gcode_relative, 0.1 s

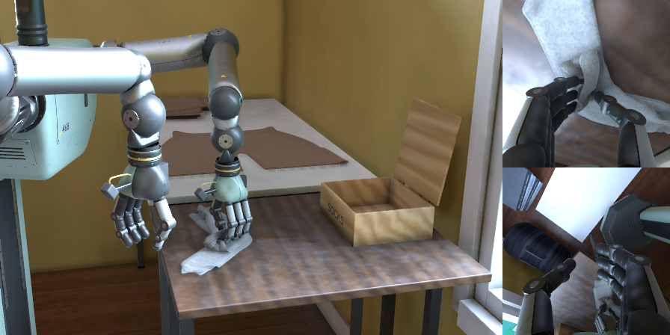R 377 -290 173, -3 1 -100, -91 42 3, 31, tips 0 -25 145, 23 24 147, 0 24 146, -23 24 146. L 466 72 36, 0 -1 -100, -75 66 0, 23, tips 0 21 145, 23 -18 146, 0 -20 146, -23 -18 147. Base. Camera 723 -1385 677, -13 94 -31, 99 14 0

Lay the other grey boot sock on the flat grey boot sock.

T1 G91 G1 X0.0 Y0.0 Z0.0 A0.0 B0.0 C0.0 S31.5
T2 G91 G1 X0.0 Y0.0 Z0.0 A0.0 B0.0 C0.0 S24.0
